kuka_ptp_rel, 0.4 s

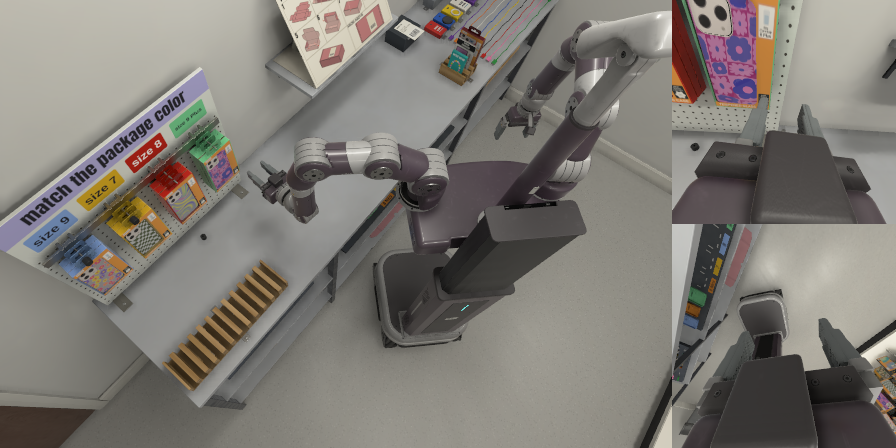R joints 8 20 32 117 0 11 -8, 344 -228 215, 0 0 -100, 0 -100 0, 94. L joints 88 58 20 103 -48 -83 -2, 239 659 262, 76 64 -13, 64 -77 -2, 44. Torso joints 821. Base. Camera -502 507 1435, 41 -6 -91, -10 -99 2

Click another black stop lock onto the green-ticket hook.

R: PTP_REL {A1 -0.05, A2 -0.03, A3 0.00, A4 0.03, A5 -0.06, A6 -0.01, A7 0.11}
L: PTP_REL {A1 -13.81, A2 -5.47, A3 4.17, A4 9.85, A5 11.97, A6 11.59, A7 -6.30}
